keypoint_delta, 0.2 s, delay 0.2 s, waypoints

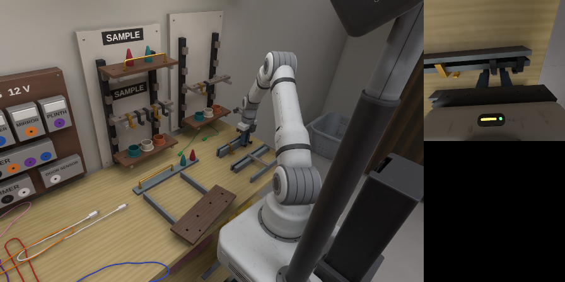R 228 755 1149, 0 100 0, 68 0 73, 23. Base. Camera 793, 4 55 83, 100 -8 0

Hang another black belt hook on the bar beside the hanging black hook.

R500495499516500518485500485 B500500500
